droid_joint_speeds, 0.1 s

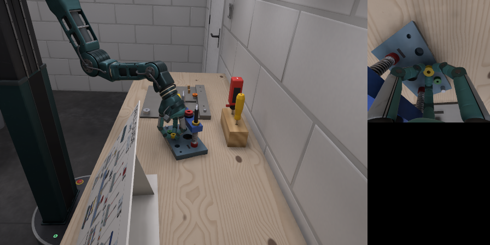R joints 28 21 80 -8 -60 -164, 513 -237 44, 5 2 -100, -75 66 -2, 18, tips 0 -17 153, 15 9 152, -15 9 152. Torso joints 791. Base. Camera 499 -1008 547, 6 86 -51, 100 -4 4

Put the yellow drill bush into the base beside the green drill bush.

[0.00, -0.01, -0.09, -0.01, 0.09, 0.02, 0.98, 0.000, 0.000, 0.000, 0.000, 0.000, 0.000, 0.000, 0.000, 0.000, 0.000, 0.000, 0.000, 0.00]
